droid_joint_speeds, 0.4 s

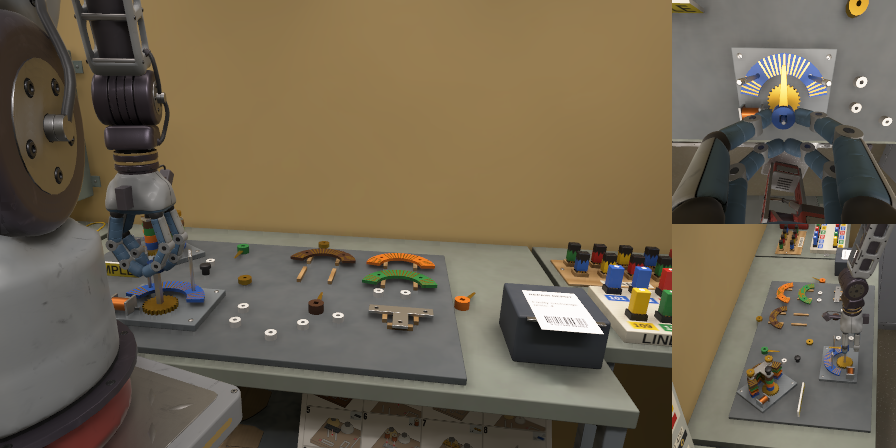R joints -32 31 131 0 18 105, 576 214 106, -1 0 -100, 29 -96 0, 21, tips 18 -19 146, 18 18 147, -18 6 142, -18 -6 142. Torso joints 498. Base. Camera 84 -312 388, 87 38 -31, 40 -92 1

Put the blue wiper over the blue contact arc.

[0.00, 0.13, 0.00, 0.00, -0.13, 0.00, 0.96, 0.000, 0.000, 0.000, 0.000, 0.000, 0.000, 0.000, 0.000, 0.000, 0.000, 0.000, 0.000, 0.000, 0.000, 0.000, 0.000]
